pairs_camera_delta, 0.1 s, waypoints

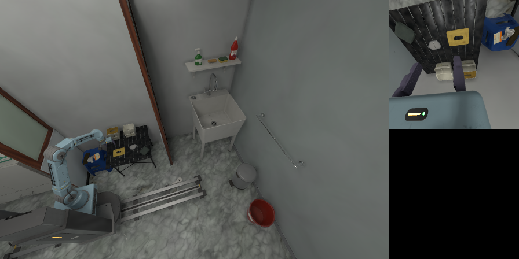R -881 158 1474, 0 60 80, -93 28 -21, 67. Base. Camera 2057, 0 -60 -80

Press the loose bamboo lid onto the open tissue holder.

position x=-1 y=+6 z=+11 rotation rx=+0.1 ry=-2.6 rz=-3.6 grip=+1
